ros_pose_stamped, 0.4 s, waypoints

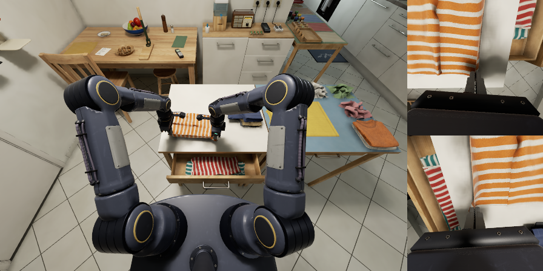R 504 -66 873, -2 0 -100, 100 -9 -2, 1. L 534 190 873, -2 0 -100, -100 9 2, 2. Base. Head 0 56. Camera 45 0 1571, 56 0 -83, 0 -100 0
right_pose: {position: {x: 0.5045, y: -0.0656, z: 0.8732}, orientation: {x: -0.738, y: -0.675, z: 0.009, w: 0.006}}
right_gripper: {position: 0.0012}
left_pose: {position: {x: 0.5337, y: 0.1897, z: 0.8727}, orientation: {x: 0.675, y: -0.738, z: -0.006, w: 0.009}}
left_gripper: {position: 0.0018}
base: {forward: 0.0000, left: 0.0000, turn_left: 0.000}
head: {pan: -0.001, tilt: 0.979}

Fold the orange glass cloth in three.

right_pose: {position: {x: 0.5351, y: -0.0685, z: 0.8907}, orientation: {x: -0.739, y: -0.672, z: 0.037, w: 0.040}}
right_gripper: {position: 0.0019}
left_pose: {position: {x: 0.5633, y: 0.1881, z: 0.8899}, orientation: {x: 0.674, y: -0.736, z: -0.041, w: 0.038}}
left_gripper: {position: 0.0011}
base: {forward: 0.0000, left: -0.0001, turn_left: 0.000}
